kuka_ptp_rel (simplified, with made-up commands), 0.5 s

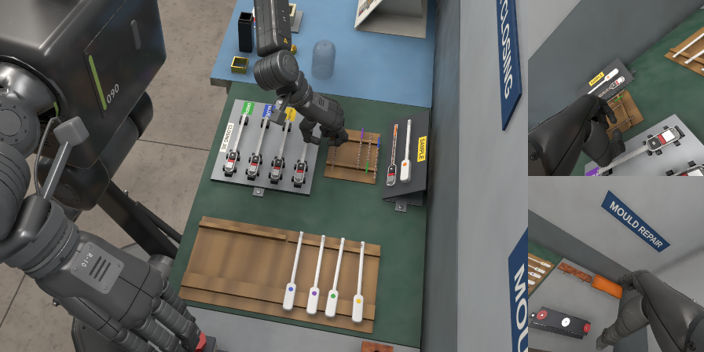R joints 40 112 -10 125 105 -73 31, 310 -383 494, 0 0 -100, 100 0 0, 96, tips 15 -12 123, 21 106 124, 4 106 125, -13 107 122, -28 104 102. L joints 36 65 -84 122 3 -64 95, 341 276 52, 4 1 -100, -98 -19 -4, 4, tips 18 -33 106, 18 -61 107, 6 -43 74, -10 -40 67, -21 -39 59. Torso joints 380. Base. Camera 532 -590 1102, -22 56 -80, 93 36 0

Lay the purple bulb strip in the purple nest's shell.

R: PTP_REL {A1 0.11, A2 -0.01, A3 -0.16, A4 0.07, A5 -0.05, A6 0.05, A7 0.02}
L: PTP_REL {A1 3.24, A2 0.33, A3 -0.08, A4 -14.53, A5 0.73, A6 13.42, A7 -0.67}
L: GRIP(4.2)
